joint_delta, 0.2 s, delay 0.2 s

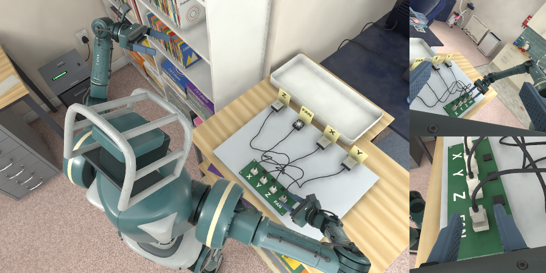R joints 38 93 -95 97 0 45 -141, 287 -379 57, 36 76 -55, 91 -42 1, 40. L joints 56 35 -4 94 -63 88 -11, 467 183 521, 8 -99 -12, -92 -12 37, 110. Torso joints 476. Base. Camera -134 -317 1236, 41 26 -87, 41 -91 -8

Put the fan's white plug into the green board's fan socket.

R500524503503498520503500 L499500500501500500500500
